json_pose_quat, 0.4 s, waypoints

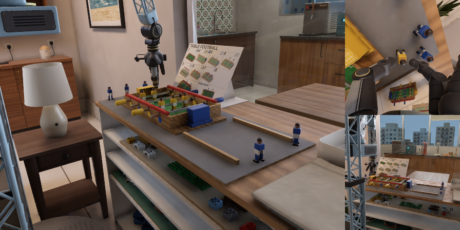R 700 304 81, 7 11 -99, 52 84 13, 32, tips 0 -29 176, 30 125 157, 0 27 178, -30 125 157. Base. Camera 53 -1098 420, 44 84 -32, 88 -48 -6
{"arm": {"position": [0.700, 0.304, 0.081], "rotation": [0.018, 0.272, 0.960, 0.064], "gripper": 0.032, "thumb": [0.000, -0.029, 0.176], "index": [0.030, 0.125, 0.157], "middle": [0.000, 0.027, 0.178], "ring": [-0.030, 0.125, 0.157]}, "base": [0.000, 0.000, 0.000]}

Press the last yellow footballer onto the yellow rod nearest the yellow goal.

{"arm": {"position": [0.699, 0.303, 0.068], "rotation": [0.020, 0.272, 0.960, 0.064], "gripper": 0.031, "index": [0.030, 0.124, 0.158]}}
